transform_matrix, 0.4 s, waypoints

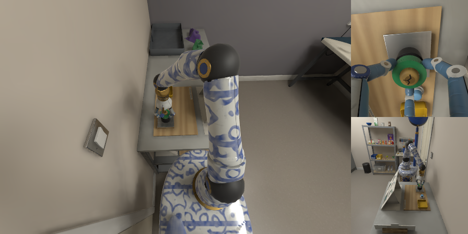R 459 214 92, 0 0 -100, 53 85 0, 51, tips 0 -34 146, 29 17 146, -29 17 146. Base. Head 0 57. Camera 10 151 754, 54 0 -84, 0 -100 0
matrix: -0.845 0.535 -0.002 0.459 0.535 0.845 0.003 0.214 0.003 0.002 -1.000 0.092; gripper: 0.051; thumb: 0.000 -0.034 0.146; index: 0.029 0.017 0.146; middle: -0.029 0.017 0.146
base: 0.000 0.000 0.000
head: 0.000 0.999

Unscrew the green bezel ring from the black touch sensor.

matrix: -0.955 -0.298 -0.002 0.459 -0.298 0.955 -0.001 0.214 0.003 -0.001 -1.000 0.092; gripper: 0.037; thumb: 0.000 -0.018 0.141; index: 0.011 0.006 0.139; middle: -0.011 0.006 0.139
head: 0.000 0.998
